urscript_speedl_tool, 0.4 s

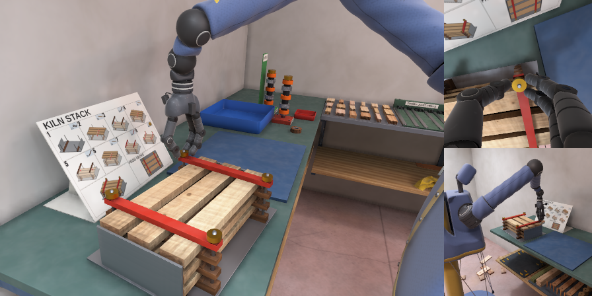R -101 361 832, 1 100 0, 69 -1 72, 26, tips 0 -25 177, 15 23 178, -15 24 178. Base. Camera 1372, 2 39 92, 100 -5 0

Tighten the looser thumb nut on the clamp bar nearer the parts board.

speedl(in_tool([-0.001, 0.000, 0.000, 0.00, 0.01, 0.03]), a=5)
rq_move(245)
set_thumb([0.000, 0.007, -0.001])
set_index([0.000, -0.001, 0.000])
set_middle([0.000, -0.010, 0.000])
set_base([0.000, 0.000, 0.000])
